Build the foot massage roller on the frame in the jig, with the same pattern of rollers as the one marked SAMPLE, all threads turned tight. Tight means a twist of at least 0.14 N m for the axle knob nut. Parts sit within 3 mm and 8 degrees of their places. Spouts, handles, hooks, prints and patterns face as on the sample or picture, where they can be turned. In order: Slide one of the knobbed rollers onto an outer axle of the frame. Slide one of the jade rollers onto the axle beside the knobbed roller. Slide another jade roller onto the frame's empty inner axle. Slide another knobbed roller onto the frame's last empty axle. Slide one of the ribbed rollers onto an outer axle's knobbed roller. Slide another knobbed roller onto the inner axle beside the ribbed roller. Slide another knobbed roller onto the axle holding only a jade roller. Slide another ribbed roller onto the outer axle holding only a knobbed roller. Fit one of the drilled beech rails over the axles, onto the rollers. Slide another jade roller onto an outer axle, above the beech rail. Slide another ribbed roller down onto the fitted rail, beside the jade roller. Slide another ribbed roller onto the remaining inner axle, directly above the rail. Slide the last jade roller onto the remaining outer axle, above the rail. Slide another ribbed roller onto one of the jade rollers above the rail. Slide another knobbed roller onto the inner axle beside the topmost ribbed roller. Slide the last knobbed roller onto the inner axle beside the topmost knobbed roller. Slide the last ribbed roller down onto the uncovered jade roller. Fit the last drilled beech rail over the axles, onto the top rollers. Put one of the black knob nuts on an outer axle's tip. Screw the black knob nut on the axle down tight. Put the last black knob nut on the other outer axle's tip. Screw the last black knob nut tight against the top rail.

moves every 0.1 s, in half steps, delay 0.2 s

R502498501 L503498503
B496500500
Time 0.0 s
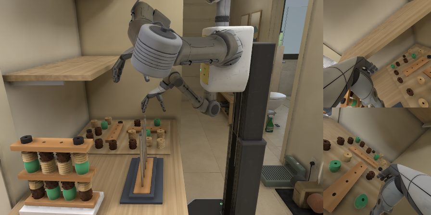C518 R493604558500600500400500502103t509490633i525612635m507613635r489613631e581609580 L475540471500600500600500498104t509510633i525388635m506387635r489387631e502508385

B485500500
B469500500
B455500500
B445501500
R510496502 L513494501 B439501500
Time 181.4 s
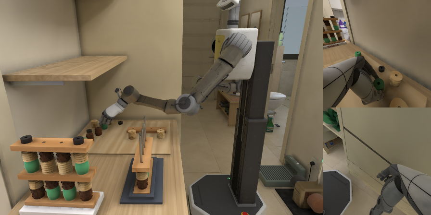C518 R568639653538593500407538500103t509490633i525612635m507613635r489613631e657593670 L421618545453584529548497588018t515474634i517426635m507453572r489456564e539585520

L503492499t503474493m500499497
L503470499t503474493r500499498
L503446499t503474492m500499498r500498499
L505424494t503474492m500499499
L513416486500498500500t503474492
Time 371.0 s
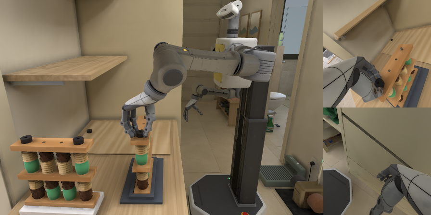C518 R567651652538593500407538500103t509490633i525612635m507613635r489613631e656605670 L487571408499600500580501440020t516467634i525430636m507432635r488437631e576527438

Lt501481494
Lt501481494
Lt501480494i498514496m500505498
Lt501480494
L505496503498496499500t500490497i499507498m500502499
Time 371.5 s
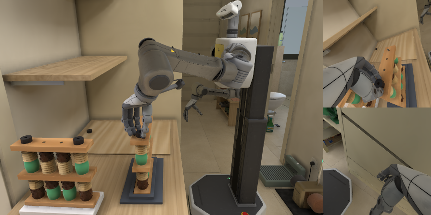C518 R567651652538593500407538500103t509490633i525612635m507613635r489613631e657605670 L487571409499600501562501422020t516468634i525431636m507433635r488437631e567528441

L505496503498490499500t500500499i501500500m500501500
L505496503498468499500t500501500m500499500r500499500
L506496501499434497500i500499500e595472471
L508494502498410499500t500499500i499499500m500499500r500498500
L508494502498402499500t500500499i499498500m500499500r500498500
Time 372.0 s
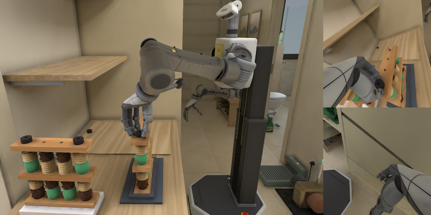C518 R567652652538593500407538500103t509490633i525612635m507613635r489613631e656605670 L487571409500600500573500432024t515471634i526430636m507431636r488437631e577526438

L503496503499404502500t499504500i499496499m500497499r500495500
L500498504499410502500i500496499m500496499r500492500
L500500504499414502500t500502501m500496499r500491500
L502500505499416502500i500499500m500498500
L501500507499416502500i500501500
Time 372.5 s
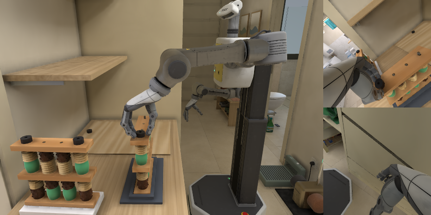C518 R568652652538593500407538500103t509490633i525612635m507613635r489613631e656605670 L488571409502600500600498507033t515474634i525424635m507425635r488429631e594503437

L501498507498412504500m500501500r500499500
L500498504497406503500
L499496502497404503500
L499496502497406501500
L500496504498422499500
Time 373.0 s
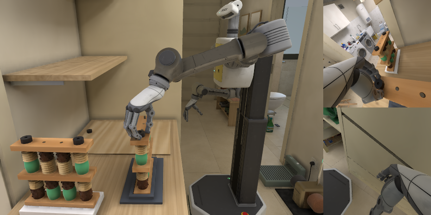C518 R568651652538593500407538500103t509490633i525612635m507613635r489613631e656605670 L488571409500600501565499576032t515473634i525425635m507425635r488425631e592510436

L499498506498444499500
L502498505498468499500
hold
hold
hold
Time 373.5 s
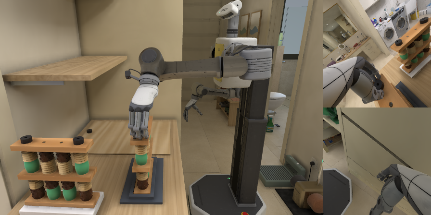C518 R567652652538593500407538500103t509490633i525612635m507613635r489613631e656605670 L487571409500600500519500598032t515473634i525425635m507425635r488425631e582523436

L504496502500508500500t500498500i500501500m500501500r500501500
L504496502500518500500t501495500i500505500m500505500r500504500
L504496502500546500500t501492500i500508500m500508500r500507500
L504496502500572500500t501493500i500510500m500510500r500510500e555428499
L505496503500586500500t500499499i500505500m500501500r500506500
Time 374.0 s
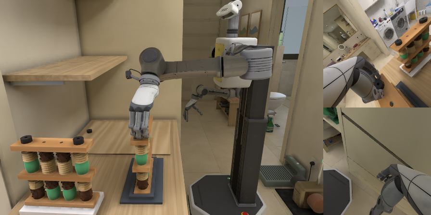C518 R567652652538593500407538500103t509490633i525612635m507613635r489613631e656605670 L487571409500600500527500596026t515471634i525428635m507428635r488428631e586519436

L505498503500590500500t501487496i499504498m499501498
L505498503502592501500t503476492i498509496m499505497
L504498502502590501500t503470489i498515494m499509496
L503496499501586503500t503473490i498517494
L503496497499582502500t502473490i498518494m500511496
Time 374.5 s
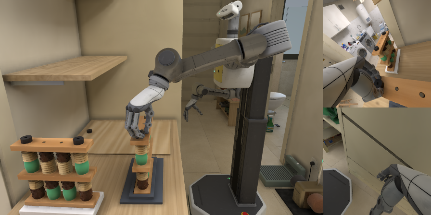C518 R568651652538593500407538500103t509490633i525612635m507613635r489613631e656606670 L488571409501600500587499550021t516467634i525430635m506429635r488435631e595499439

L503494499499572502500t502473490
L502496501502556501500t502473490
L501496503502534501500t502473489i497517494
Lt502473489
L503494503500504500500t502473489
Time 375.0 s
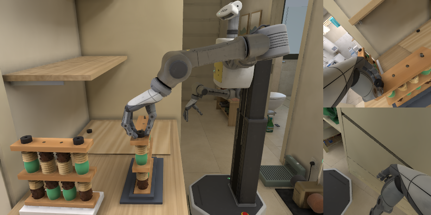C518 R568651652538593500407538500103t509490633i525612635m507613635r489613631e656606670 L488571409500600500600500492020t516467634i526431635m506430635r488435631e593509436

Lt502473490
Lt502473490
Lt502473490
Lt502473490
L502494501t502473490
L502492501t502473490
Lt501473490
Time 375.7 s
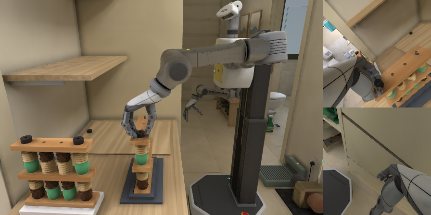C518 R568651652538593500407538500103t509490633i525612635m507613635r489613631e656606670 L488571409500600500599500489020t516467634i525431635m506430635r488435631e593510436

Lt501473490
Lt501473490
Lt501473490
L504492502500504500500t501473490
L504492502500512500500t501473490
L504492502499520502500t501473490
L504492502499524502500t501473490
L504492502500526500500t501473490
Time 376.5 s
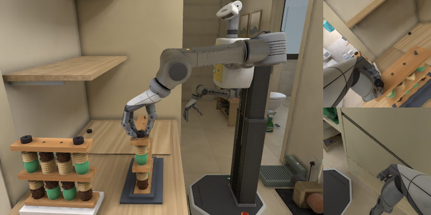C518 R567651652538593500407538500103t509490633i525612635m507613635r489613631e656606670 L488571409500600501599500483020t516467634i525431635m506430635r488435631e592513436

L502492501498526499500t501473490
L504492502498522499500t500474490
L504492502500514500500t500473490
Lt500473490
Lt500473490
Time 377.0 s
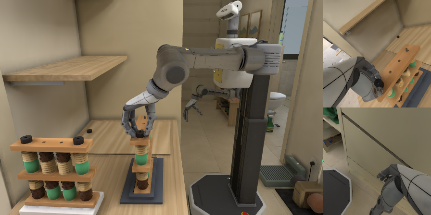C518 R567651652538593500407538500103t509490633i525612635m507613635r489613631e656606670 L488571409500600500593500464021t516467634i525430635m506430635r488435631e588519436

Lt500473490
L504492502498504499500t500474490
L504492502498514499500t500474490
L504494502499526502500t500474490
L504494502499532502500t500474491
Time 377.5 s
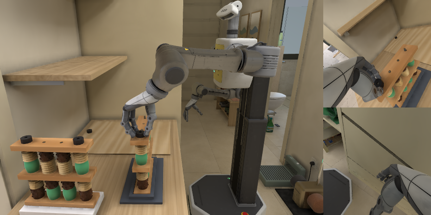C518 R568651652538593500407538500103t509490633i525612635m507613635r489613631e656606670 L488571409501600500592499460021t516467634i525430635m506430635r488435631e587521436

L504494502500536500500t499474490
L504494502501536498500t499474490
L503494503500530500500t499474490i498519493
L503494503500518500500t499475490
Lt499475491
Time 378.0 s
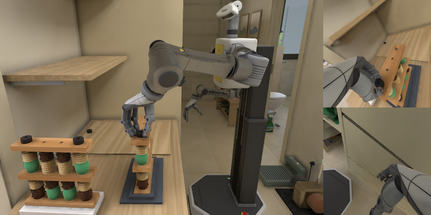C518 R567651652538593500407538500103t509490633i525612635m507613635r489613631e656606670 L488571408500600500577500436019t516466633i524429636m506432635r488435631e577527438

Lt498475491i498520493m501507497
Lt498475491
L504494506t498475491
Lt498478492i499517494m500506497
L504494506500496500500t499491497i500507498m500502499
L504492506500488500500t500500499i500499500m500499500
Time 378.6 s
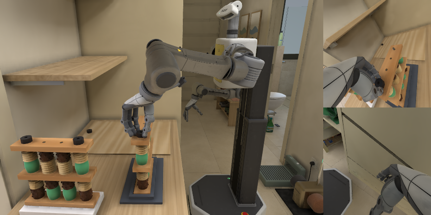C518 R568651652538593500407538500103t509490633i525612635m507613635r489613631e656606670 L488571408500600500575500434019t516466634i524429635m507432635r488435631e576527438

L504492506498464499500t500501500r500499500e550474492
L505494504498436499500i499499500m500499500r500498500e577446487
L506494505499420502500i500499500r500498500
L505498504501416503500t500501500i500498500m500499500r500497500
L501498503499414502500t499503500i500496500m500498499r500496500
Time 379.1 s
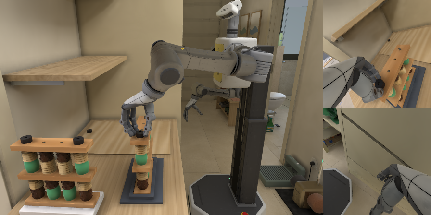C518 R568652652538593500407538500103t509490633i525612635m507613635r489613631e656606670 L488570408501600499592499461025t515469634i524427636m507429635r488434631e589517436

L501502503499416502500i499496500
L501500507501428503500t500503500i500498500m500498499r500497500
L501498507501444503500i500501500m500499500r500495500
L500498504499468502500i501503500
L502498501499488502500
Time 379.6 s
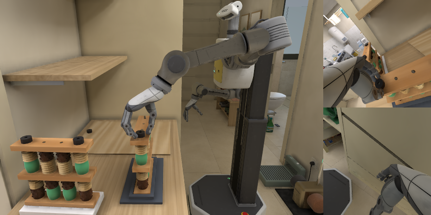C518 R567652652538593500407538500103t509490633i525612635m507613635r489613631e656606670 L488570409501600500596499529032t515472634i524422636m507426634r488429631e594498439

Lt500501501m500500501
hold
hold
hold
L503498503
L503500503
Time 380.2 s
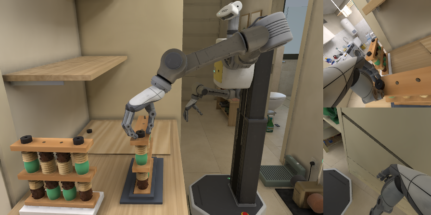C518 R568652652538593500407538500103t509490633i525612635m507613635r489613631e656606670 L487570409500600500593500538032t515474635i525425636m507425636r488425631e595498439

hold
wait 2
L503498503t501496500i500504500m500503500r500502500
Lt501492500i500508500m500507500r500506500
Lt502490500i500510500m500510500r500509500
L504498502t500497499i500503499m500501499r500508500
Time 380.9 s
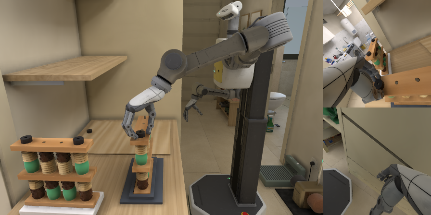C518 R568651652538593500407538500103t509490633i525612635m507613635r489613631e656606670 L488571409500600500593500538027t515471635i525428636m507427636r488426631e595498439

L504500502500506500500t501486496i499508497m499504498
L504500502500516500500t503473490i498515494m499507496
L504496502500526500500t504465485i497521492m499511495
L502496501500530500500t504466485
L502496501500534500500t504466486i497522492m500511496r500501500
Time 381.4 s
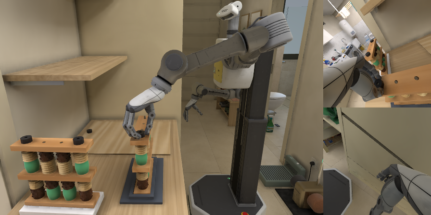C518 R568652652538593500407538500103t509490633i525612635m507613635r489613631e656606670 L488571409500600500595500531021t516467634i525430636m506430635r488435631e594498439

L502496501500536500500t503467486
L501496503500536500500t503468486i498523491
L503496503500534500500t503468486i498524491
L503496503500534500500t503468486
L503496503500534500500t502468487
